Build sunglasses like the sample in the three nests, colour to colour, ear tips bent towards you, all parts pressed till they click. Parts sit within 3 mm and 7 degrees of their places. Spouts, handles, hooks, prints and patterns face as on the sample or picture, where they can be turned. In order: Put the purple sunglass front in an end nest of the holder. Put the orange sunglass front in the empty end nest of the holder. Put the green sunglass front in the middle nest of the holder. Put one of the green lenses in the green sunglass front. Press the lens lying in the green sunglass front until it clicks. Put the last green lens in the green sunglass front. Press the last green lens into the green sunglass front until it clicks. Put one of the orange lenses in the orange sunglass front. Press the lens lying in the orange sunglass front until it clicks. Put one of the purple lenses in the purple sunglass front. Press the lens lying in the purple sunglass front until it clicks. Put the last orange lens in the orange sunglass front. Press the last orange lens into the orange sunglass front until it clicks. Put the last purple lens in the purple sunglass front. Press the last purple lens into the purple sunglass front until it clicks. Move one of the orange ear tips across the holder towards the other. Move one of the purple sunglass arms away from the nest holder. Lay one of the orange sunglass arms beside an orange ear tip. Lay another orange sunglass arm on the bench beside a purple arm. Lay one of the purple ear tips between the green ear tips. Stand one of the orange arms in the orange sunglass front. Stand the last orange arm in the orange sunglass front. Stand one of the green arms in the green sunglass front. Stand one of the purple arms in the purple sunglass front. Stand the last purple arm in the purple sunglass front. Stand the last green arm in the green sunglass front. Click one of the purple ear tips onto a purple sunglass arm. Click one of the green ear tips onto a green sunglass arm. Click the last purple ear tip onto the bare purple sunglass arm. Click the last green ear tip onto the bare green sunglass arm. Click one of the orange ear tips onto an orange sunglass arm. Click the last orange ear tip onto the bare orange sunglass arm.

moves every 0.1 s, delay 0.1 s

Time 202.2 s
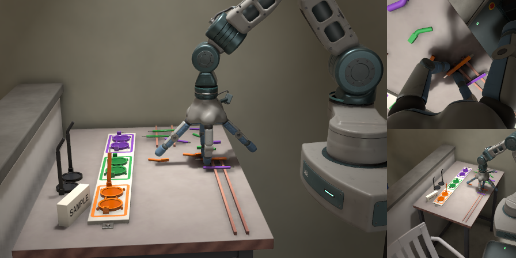C518 R511622561500600500510500401018t500482657i624500638m500518658r376500638e564507557

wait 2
Rt500505500m500495500
hold
Rm500495500
Rt500505500m500495500
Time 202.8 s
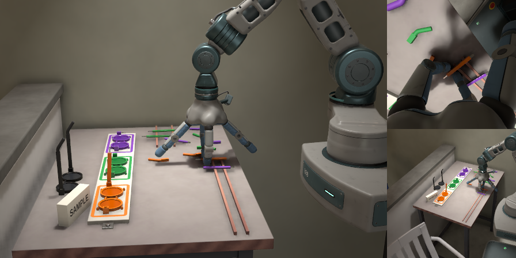C518 R511622561500600500510500401010t500486657i624500638m500515658r376500638e564507557

Rt500505500m500495500
Rt500501500m500499500
Rt500501499i498500502m500496498r501500501
Rt500501498i496500503r502500502
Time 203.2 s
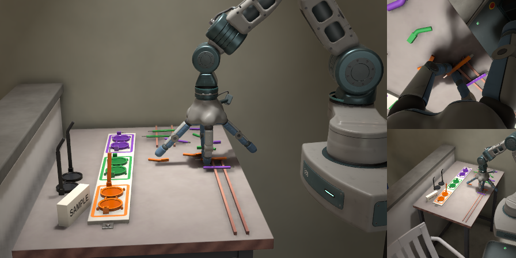C518 R511621561500600500510500401006t500487658i624500638m500513658r376500638e564507557

Rt500504498i496500504m500494497r503500503
Ri496500503m500495498
Ri496500504r502500502
hold
